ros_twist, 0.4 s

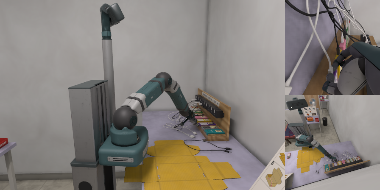R 482 625 42, 68 15 -71, -14 99 7, 2, tips 18 34 106, 19 58 107, 6 45 63. Base. Camera 264 -845 580, -14 97 -20, 99 14 -3

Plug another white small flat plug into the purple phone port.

twist: {linear: {x: -0.005, y: -0.001, z: 0.001}, angular: {x: 0.00, y: 0.00, z: 0.00}}
gripper: {position: 0.008}
thumb: {thumb_x: -0.003, thumb_y: -0.050, thumb_z: 0.024}
index: {index_x: -0.007, index_y: 0.049, index_z: 0.026}
middle: {middle_x: 0.000, middle_y: 0.000, middle_z: 0.000}
cmd_vel: {linear: {x: 0.000, y: 0.000}, angular: {z: -0.002}}
